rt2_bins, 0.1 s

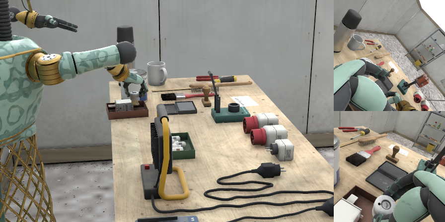R 500 -127 88, 28 32 -91, 76 -65 0, 30, tips 13 17 104, 18 59 105, 3 60 105. L 369 80 342, -1 -99 -11, -95 -3 32, 81, tips 13 10 103, 18 -89 104, 3 -89 105. Camera -959 -1463 718, 73 59 -33, 63 -78 -2

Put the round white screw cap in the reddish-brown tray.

0 128 128 129 129 129 128 207 128 128 128 128 128 128 128 128 128 128 128 128 128 128 128 0 128 128 128 128 128 128 128 128 128
